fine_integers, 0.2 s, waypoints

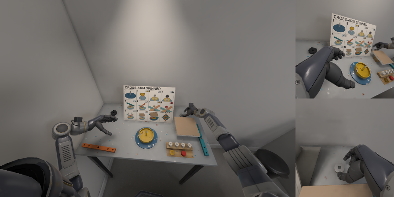R 732 -211 45, 13 49 -86, 97 -25 0, 26, tips 15 19 124, 15 75 125, 6 44 75, -10 40 66, -21 39 59. L 425 281 191, 8 -81 -59, -100 -10 0, 88, tips 15 5 124, 21 -98 125, 4 -98 125, -13 -99 121, -28 -99 105. Base. Camera 117 14 709, 75 12 -65, 16 -99 0
73182,-21143,4498,-21836,-16814,-5884,2588,1524,1851,12430,1546,7522,12532,633,4356,7462,-976,3994,6632,-2119,3917,5920,42507,28105,19067,17467,-15872,8937,8805,1522,508,12397,2086,-9811,12509,402,-9782,12527,-1255,-9916,12146,-2797,-9897,10515,0,0,0

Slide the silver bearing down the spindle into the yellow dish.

73466,-20093,1481,-21770,-16897,-5901,1897,1524,2351,12430,1546,7122,12532,629,4381,7353,-969,4067,6624,-2131,3844,6011,42511,28127,19067,17463,-15872,8940,8839,1520,560,12404,2080,-9817,12505,408,-9803,12526,-1259,-9898,12149,-2783,-9973,10523,-21,-51,-1
